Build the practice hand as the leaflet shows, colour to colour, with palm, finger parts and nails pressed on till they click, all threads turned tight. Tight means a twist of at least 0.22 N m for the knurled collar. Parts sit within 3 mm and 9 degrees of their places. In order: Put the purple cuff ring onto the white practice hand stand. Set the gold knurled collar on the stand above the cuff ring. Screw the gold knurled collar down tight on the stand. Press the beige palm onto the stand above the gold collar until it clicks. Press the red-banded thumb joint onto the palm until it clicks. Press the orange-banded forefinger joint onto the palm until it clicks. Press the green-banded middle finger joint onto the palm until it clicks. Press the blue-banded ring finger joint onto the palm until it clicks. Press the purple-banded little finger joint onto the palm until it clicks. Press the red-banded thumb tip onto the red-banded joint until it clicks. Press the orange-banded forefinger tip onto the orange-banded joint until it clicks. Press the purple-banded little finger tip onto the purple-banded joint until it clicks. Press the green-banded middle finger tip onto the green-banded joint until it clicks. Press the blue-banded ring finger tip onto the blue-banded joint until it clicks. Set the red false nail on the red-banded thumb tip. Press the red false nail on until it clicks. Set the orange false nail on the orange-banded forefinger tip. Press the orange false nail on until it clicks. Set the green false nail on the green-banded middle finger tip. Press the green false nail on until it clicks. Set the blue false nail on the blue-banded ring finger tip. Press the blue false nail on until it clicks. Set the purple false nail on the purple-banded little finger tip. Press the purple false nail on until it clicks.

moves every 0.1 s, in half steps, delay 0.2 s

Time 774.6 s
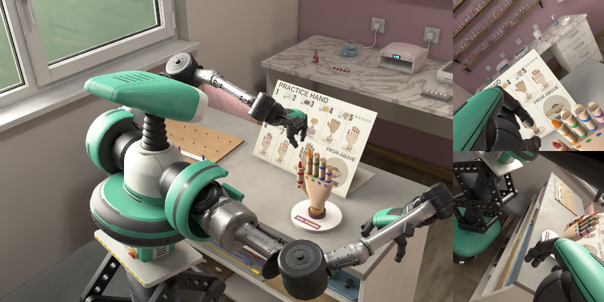C532 R582716475500600500430500571065t515507624i524587626m507587625r490541566l479539560e527687433 L538693572515598514431521431007t515469625i515438626m507457574r490460566l479461559e455649612

L425520588496496505500
L427520590496498505500
L425520591496498505500e405524563
L422520591496496505500e400522552
L422520586496496505500
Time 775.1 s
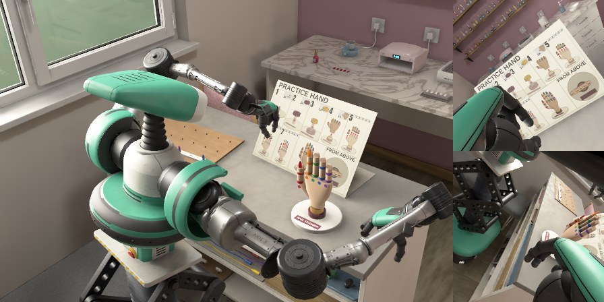C532 R582716475500600500430500571065t515507624i524587626m507587625r490541566l479539560e527686433 L519698595512599512432517429007t515469625i515438625m507457574r490460566l479461559e433654632

L422524583
L422524583498498504500
L419526583496496505500e388544519
L418526581496496505500e383542508
L417528580498496504500e384546497
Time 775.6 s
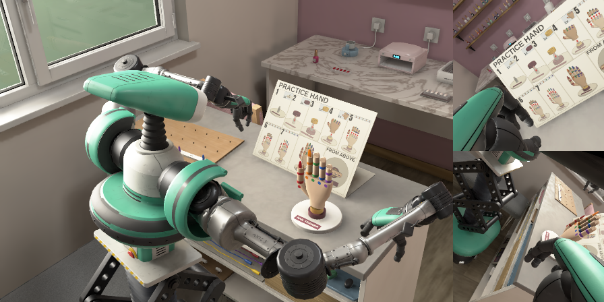C532 R582716475500600500430500571065t515507624i524587626m507587625r490541566l479539560e527686433 L499703618509599509433513427007t515469625i515438625m507457574r490460566l479461559e404664641

L417530577497496502500e385552487
L415532574495498504500
L414532572498498504500
L413534570498496504500
L411536569497496502500
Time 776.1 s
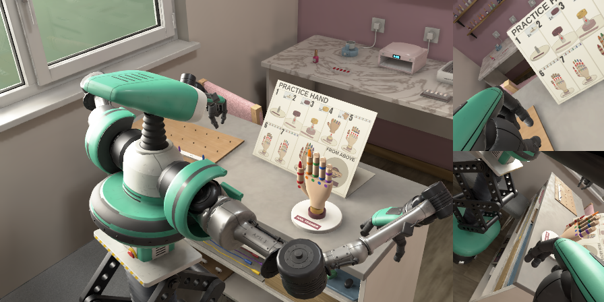C532 R582716475500600500430500571065t515507624i524587626m507587625r490541566l479539560e527686433 L477711638506600507435509425007t515469625i515438625m507457574r490460566l479461559e375677637

L411536569497498502500
L410538567498498504500
L408540564498496504500e435544434
L408540561497496502500e447542437
L410538563497496502500e454536439
